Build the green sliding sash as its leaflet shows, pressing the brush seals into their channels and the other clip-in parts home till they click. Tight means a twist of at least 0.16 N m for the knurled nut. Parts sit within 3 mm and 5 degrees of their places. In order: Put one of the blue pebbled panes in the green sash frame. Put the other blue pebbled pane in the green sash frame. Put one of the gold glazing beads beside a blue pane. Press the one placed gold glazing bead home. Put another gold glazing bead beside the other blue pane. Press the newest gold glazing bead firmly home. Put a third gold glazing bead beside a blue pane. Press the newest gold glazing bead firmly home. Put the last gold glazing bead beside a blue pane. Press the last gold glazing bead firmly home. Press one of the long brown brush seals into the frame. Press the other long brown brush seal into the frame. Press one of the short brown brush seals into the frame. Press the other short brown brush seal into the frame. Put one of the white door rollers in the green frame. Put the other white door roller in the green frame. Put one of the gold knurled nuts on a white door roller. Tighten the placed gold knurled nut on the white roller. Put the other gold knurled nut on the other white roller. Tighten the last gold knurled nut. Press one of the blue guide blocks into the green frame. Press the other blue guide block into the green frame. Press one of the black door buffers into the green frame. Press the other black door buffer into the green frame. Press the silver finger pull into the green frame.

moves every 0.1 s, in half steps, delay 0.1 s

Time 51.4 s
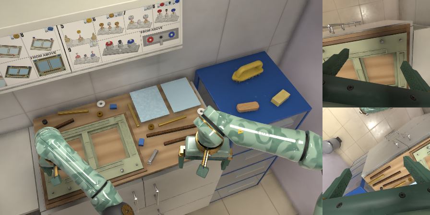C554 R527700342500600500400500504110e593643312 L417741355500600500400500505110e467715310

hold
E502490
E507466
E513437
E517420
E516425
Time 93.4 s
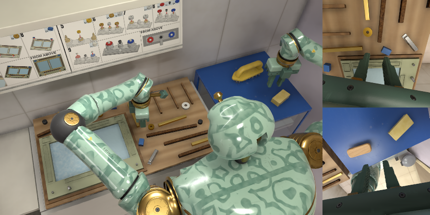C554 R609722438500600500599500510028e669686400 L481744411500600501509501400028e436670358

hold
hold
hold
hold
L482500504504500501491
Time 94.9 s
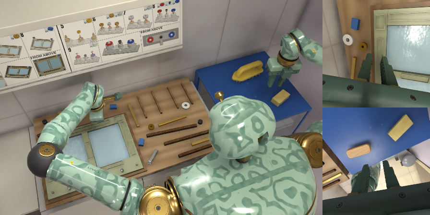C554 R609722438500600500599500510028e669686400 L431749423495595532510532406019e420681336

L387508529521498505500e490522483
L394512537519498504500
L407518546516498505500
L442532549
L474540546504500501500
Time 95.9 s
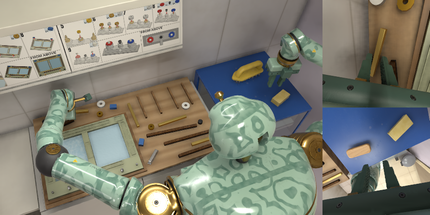C554 R609722438500600500599500510028e669686400 L404759437491589545510546412019e421692344

hold
hold
L500504500494500498500
L500510503488502496500
L499520509480502493500
L499528509476502492500
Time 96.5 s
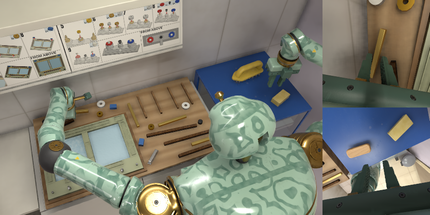C554 R609722438500600500599500510028e669686400 L404762438494592538510538408019e424693349

L501526508482502494500
L503520507
L500510503
hold
hold
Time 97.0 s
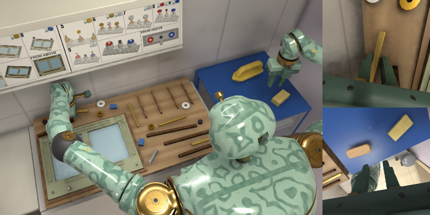C554 R609722438500600500599500510028e669686400 L404767439497595530510530405019e428696357

hold
L498498499500500500497
hold
L501498498500500500497
hold
L500500500500500500497
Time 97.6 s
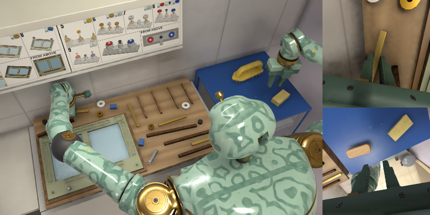C554 R609722438500600500599500510028e669686400 L404766439497595530510530405013e428696357

L500500500
L500500500500500500497
hold
hold
L501492496503500500494
L500480493506500502494
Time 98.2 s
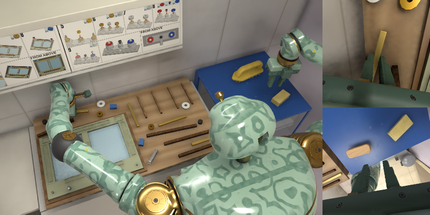C554 R609722438500600500599500510028e669686400 L404766439497595530510530405012e428696356

L500468493517500507494
L503458490529500511500
L508448476529500508500
L510446463516498505500
L506454440494492501500
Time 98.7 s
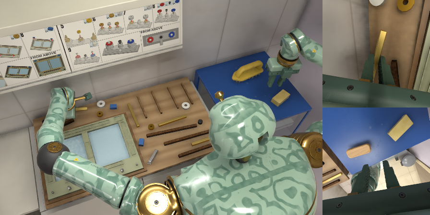C554 R609722438500600500599500510028e669686400 L405756435490588547508548412011e420689339

L502468420475484497500
L494484409463480493500
L491496407457478491500
L490506409455476487500e502492501
L491514417458478487500e500504503
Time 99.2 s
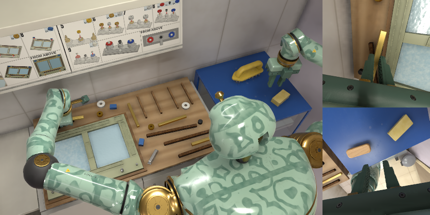C554 R609722438500600500599500510028e669686400 L405751414489597522524524406011e419684332

L493534441470484490500e499516504
L494546468482490494500
L495544486
L498530496
L500514497
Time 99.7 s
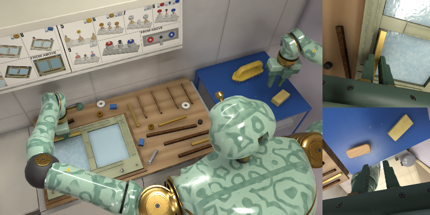C554 R609722438500600500599500510028e669686400 L403760404495600503535504406011e418688334

hold
hold
hold
L500502500504502501500
L497504500508502503500
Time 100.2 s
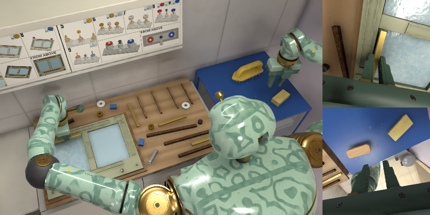C554 R609722438500600500599500510028e669686400 L403761404494600504534505406011e418688333

L498506499508500503500
L500506500
L503504500
L504502501501500498500
L503502500502500494500
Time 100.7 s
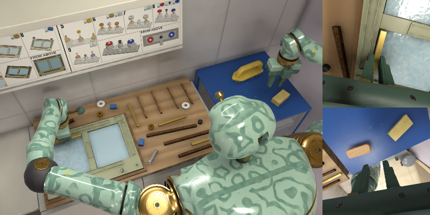C554 R609722438500600500599500510028e669686400 L403763404493600507534509406011e418689331

L500504500503500492500
L499502502502500494500
hold
hold
L500500500
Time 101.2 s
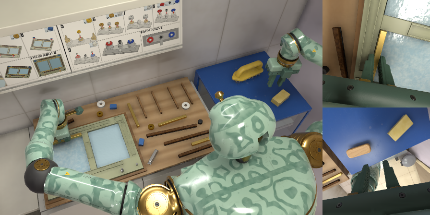C554 R609722438500600500599500510028e669686400 L403764404498600508534509407011e417690331

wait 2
L500498500500500500510
L500498500500500500506
hold
L500494497492500497500
L501488496485500494500
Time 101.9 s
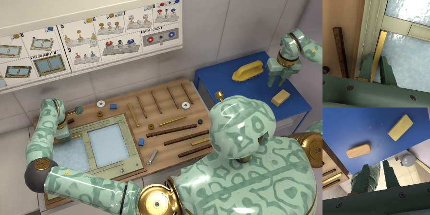C554 R609722438500600500599500510028e669686400 L403763404498600508534508406017e418690333

L502488487488500496500
L501496478
L500508480
L500520490
L500524500
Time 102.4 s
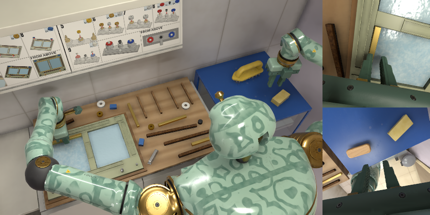C554 R609722438500600500599500510028e669686400 L403763401500600501535501406017e418689332

L500528500
L500530500
hold
L501512498
L501498498
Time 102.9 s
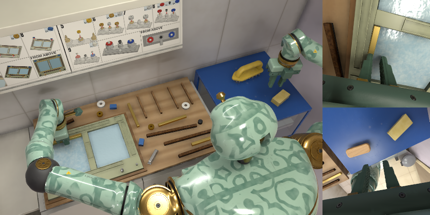C554 R610722437500600500599500510028e669686400 L403763401499600503535503406017e418690332

L500494500
hold
hold
hold
L500490500
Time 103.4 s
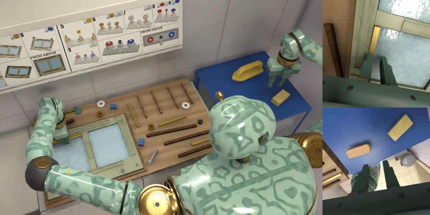C554 R610722438500600500599500510028e669686400 L403763401500600501535501406017e418689332

L501476498
L504460498
L513450499
L544452500
L583464501
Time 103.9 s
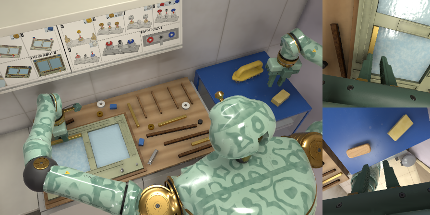C554 R609722438500600500599500510028e669686400 L405754401500600501535501406017e418685330

L613480501
L630492501e503486510
L635500502e508488523
L638500501e515486533
L639502502
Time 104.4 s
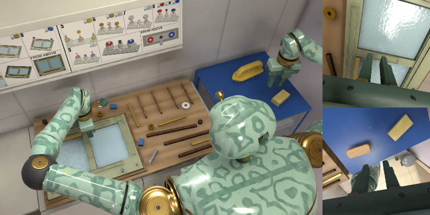C554 R609722438500600500599500510028e669686400 L436751402499600501534502406017e419682334

L639500502
L639500499
L638500501
L638502501
L639500502
